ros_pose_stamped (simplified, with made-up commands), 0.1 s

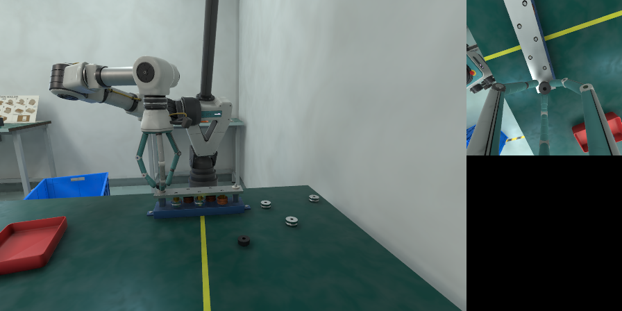R 609 -284 89, 0 0 -100, 48 -87 0, 28, tips 0 -21 200, 17 10 200, -18 11 200. Base. Camera 1295 -349 329, -90 37 -24, 38 93 0
pose: {position: {x: 0.6092, y: -0.2843, z: 0.0888}, orientation: {x: -0.968, y: -0.250, z: 0.001, w: 0.001}}
gripper: {position: 0.0282}
thumb: {thumb_x: 0.0000, thumb_y: -0.0207, thumb_z: 0.1999}
index: {index_x: 0.0173, index_y: 0.0096, index_z: 0.1999}
middle: {middle_x: -0.0180, middle_y: 0.0106, middle_z: 0.1999}
base: {forward: 0.0000, left: 0.0000, turn_left: 0.000}

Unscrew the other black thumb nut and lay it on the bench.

pose: {position: {x: 0.6097, y: -0.2839, z: 0.0893}, orientation: {x: -0.996, y: -0.087, z: 0.002, w: 0.002}}
gripper: {position: 0.0094}
thumb: {thumb_x: 0.0000, thumb_y: -0.0147, thumb_z: 0.1999}
index: {index_x: 0.0123, index_y: 0.0066, index_z: 0.1999}
middle: {middle_x: -0.0130, middle_y: 0.0076, middle_z: 0.1999}
